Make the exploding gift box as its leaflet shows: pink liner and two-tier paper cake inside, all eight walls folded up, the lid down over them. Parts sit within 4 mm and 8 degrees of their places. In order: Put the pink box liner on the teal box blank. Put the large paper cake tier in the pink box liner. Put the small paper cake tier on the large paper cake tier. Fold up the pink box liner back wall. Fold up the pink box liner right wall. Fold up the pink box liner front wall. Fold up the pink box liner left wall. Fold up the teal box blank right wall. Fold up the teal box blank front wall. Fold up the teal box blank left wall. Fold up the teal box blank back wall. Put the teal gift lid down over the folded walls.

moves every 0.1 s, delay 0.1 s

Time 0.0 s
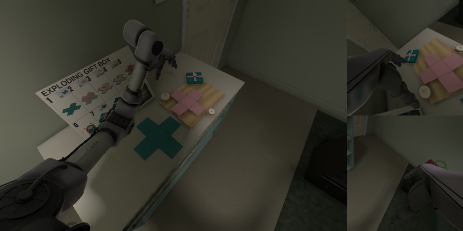C556 R647618245500600499566500575096t515488623i526605624m505606625r484606622l460602603e585623188 L487605385500600500434500424096t515512623i526395624m505394625r484394622l460398603e444616320 E541556

hold
R500498500 L500498500
R500494500e500494500 L500494500e500494500
R500488500e500488500 L500488500e500488500
R500482500e500482500 L500483500e499482500
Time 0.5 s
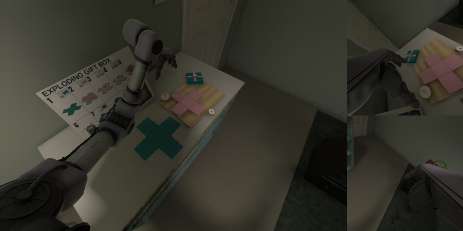C556 R647616245500600499566500575096t515488623i526605624m505606625r484606622l460602603e585623188 L487604385500600500434500425096t515512623i526395624m505394625r484394622l460398603e444616320 E541556

R500478500e500479501 L500479500e500479500
R500473500e501475502 L500473500e502475502
R500474500e501476502 L500473500e502475502
R500477500e501478501 L500476500e501477501
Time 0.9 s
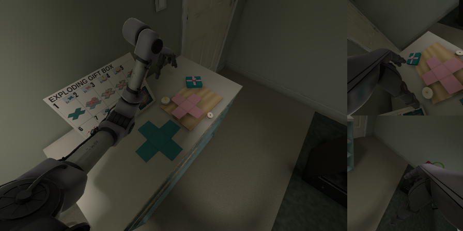C556 R652612248500600499566500575096t515488623i526605624m505606625r484606622l460602603e591620192 L491600388500600500435500424096t515512623i526395624m505394625r484394622l460398603e449613323 E541556

R500480500e500480500 L500480500e500480500
R500480500e500479500 L500480500e500479500
R500479500e500479500 L500479500e500479500
R500479500e500479500 L500479500e500479500
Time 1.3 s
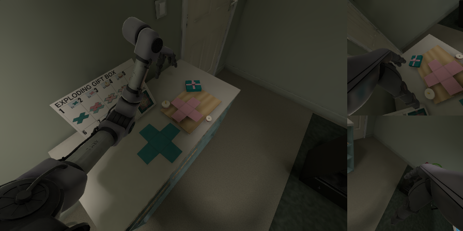C556 R650616246500600499566500575096t515488623i526605624m505606625r484606622l460602603e589624190 L490604386500600500435500424096t515512623i526395624m505394625r484394622l460398603e448617321 E541556

R500480500e500480500 L500480500e500480500
R500481500e500480500 L500481500e500480500
R500479500e500479500 L500479500e500479500
R500479500e500479500 L500479500e500479500
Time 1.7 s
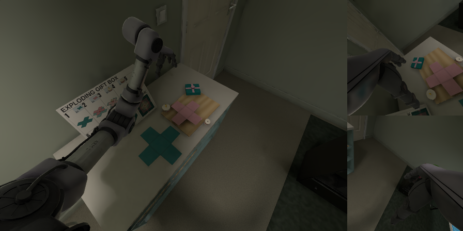C556 R649616248500600499566500575096t515488623i526605624m505606625r484606622l460602603e588623192 L490604389500600500434500425096t515512623i526395624m505394625r484394622l460398603e447616324 E541556

R500479500e500479500 L500480500e500479500
R500481500e499480500 L500481500e499480499
R500480500e499479500 L500479500e500479500
R500479500e500479500 L500478500e500479500
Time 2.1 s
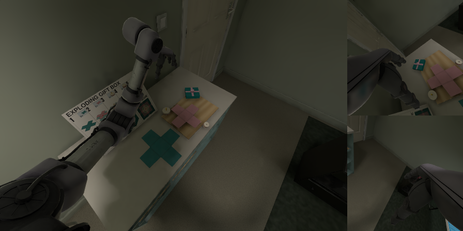C556 R650616242500600499566500575096t515488623i526605624m505606625r484606622l460602603e589623186 L490603382500600500434500424096t515512623i526395624m505394625r484394622l460398603e448616317 E541556

R500478500e500479500 L500478500e500479500
R500482500e499480499 L500482500e499481499
R500488500e498484498 L500488500e497485498
R500494500e498491498 L500494500e498492498
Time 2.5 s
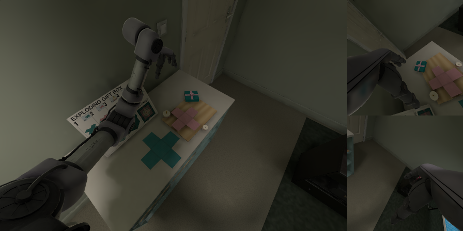C556 R651617243500600499566500575096t515488623i526605624m505606625r484606622l460602603e589623187 L490604383500600500435500424096t515512623i526395624m505394625r484394622l460398603e448616318 E541556

hold
hold
hold
hold
L500500500
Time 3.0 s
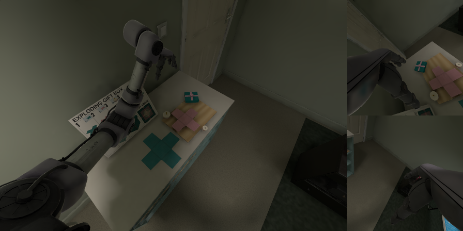C556 R652621245500600499566500575096t515488623i526605624m505606625r484606622l460602603e590626188 L493608385500600500434500425096t515512623i526395624m505394625r484394622l460398603e449619320 E541556

B500499502
B501496506
B502492511
B503489516
B505485521
